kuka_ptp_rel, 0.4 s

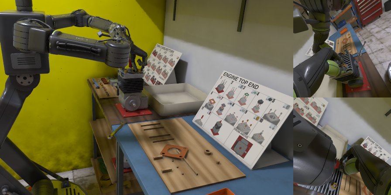R joints 81 25 -79 105 43 -89 79, 530 -31 240, 7 5 -100, 100 -4 7, 3, tips 14 34 124, 15 61 125, 6 43 74, -10 40 66, -22 39 60. L joints 97 42 -102 101 122 -40 -35, 461 41 241, -2 -19 -98, -18 97 -18, 2, tips 15 -35 125, 15 -60 126, 6 -44 74, -10 -40 66, -21 -39 60. Torso joints 471. Base. Camera 113 -1225 559, 34 87 -35, 94 -35 4

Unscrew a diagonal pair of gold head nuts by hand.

R: PTP_REL {A1 -0.50, A2 3.67, A3 0.95, A4 0.64, A5 3.64, A6 8.82, A7 -11.83}
R: GRIP(0.1)
R: SET_thumb({thumb_x 1.6, thumb_y 9.1, thumb_z -3.8})
R: SET_index({index_x 2.1, index_y -9.1, index_z -4.0})
R: SET_middle({middle_x -0.2, middle_y 0.1, middle_z -2.8})
R: SET_ring({ring_x 0.0, ring_y 0.1, ring_z -2.8})
R: SET_little({little_x 0.6, little_y -0.1, little_z -2.8})
L: PTP_REL {A1 8.00, A2 0.58, A3 -9.81, A4 7.18, A5 -13.01, A6 11.04, A7 23.56}
L: GRIP(0.0)
L: SET_thumb({thumb_x 2.2, thumb_y -11.1, thumb_z -4.8})
L: SET_index({index_x 2.9, index_y 14.3, index_z -4.6})
L: SET_middle({middle_x 0.0, middle_y 0.0, middle_z -3.2})
L: SET_ring({ring_x 0.1, ring_y -0.2, ring_z -2.8})
L: SET_little({little_x 0.3, little_y 0.0, little_z -2.6})
